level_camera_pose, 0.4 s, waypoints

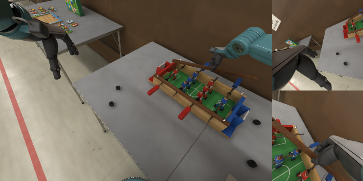R 390 407 485, 0 100 -1, 35 1 94, 13, tips 15 32 125, 22 60 126, 4 61 126. L -214 236 305, 0 100 -3, -8 -3 -100, 96, tips 15 12 123, 21 -106 124, 4 -106 125. Base. Camera 554, 0 77 63, 100 0 0
R597602371500600499535501594013t500500500i500500500m500500500 L446559326500600497492497400096t500500500i500500500m500500500 B500500500

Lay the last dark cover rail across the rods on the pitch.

R600607376500600500571500571000t502515496i499490497m500496498
